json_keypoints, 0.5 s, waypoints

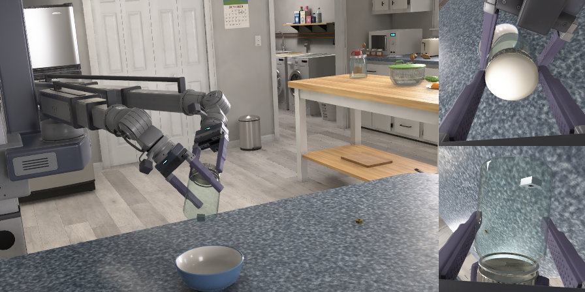R 300 -803 1051, 57 -34 -75, -36 71 -60, 77. L 317 -758 1095, -45 -69 -56, -66 68 -32, 67. Camera -114 -1927 1451, 36 90 -23, 92 -39 -7
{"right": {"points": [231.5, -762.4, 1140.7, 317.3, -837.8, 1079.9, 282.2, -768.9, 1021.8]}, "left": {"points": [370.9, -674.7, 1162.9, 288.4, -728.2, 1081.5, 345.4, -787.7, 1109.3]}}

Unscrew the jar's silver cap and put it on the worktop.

{"right": {"points": [230.0, -762.6, 1141.8, 314.6, -833.8, 1078.0, 283.7, -771.1, 1026.3]}, "left": {"points": [373.1, -670.8, 1164.3, 286.7, -749.9, 1117.8, 352.7, -761.2, 1078.9]}}
